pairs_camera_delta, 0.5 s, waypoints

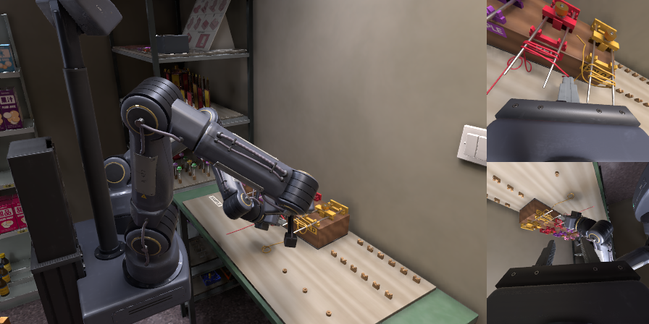R 100 121 872, -1 28 96, -100 4 -2, 50. L 133 208 1168, 68 34 65, 69 1 -72, 0. Base. Camera 1522, -2 -93 -37

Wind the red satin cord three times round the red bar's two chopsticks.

R: position x=+0 y=+0 z=+0 | L: position x=-53 y=+18 z=+74 rotation rx=-0.2 ry=-0.1 rz=+0.1 | base forward=+0 left=+0 turn_left=+0.0
